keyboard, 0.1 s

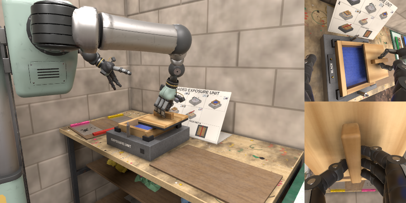R 49 285 1064, -27 94 22, -66 -1 -75, 16, tips 0 -19 144, 23 14 147, 0 15 146, -23 15 146. L -169 133 1255, 79 61 8, 48 -54 -69, 126, tips 0 76 145, 23 -102 129, 0 -74 146, -23 -103 129. Base. Camera 477, 0 21 98, 100 2 0

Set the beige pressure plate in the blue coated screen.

R> a17 f3 w15 x15 L> x1
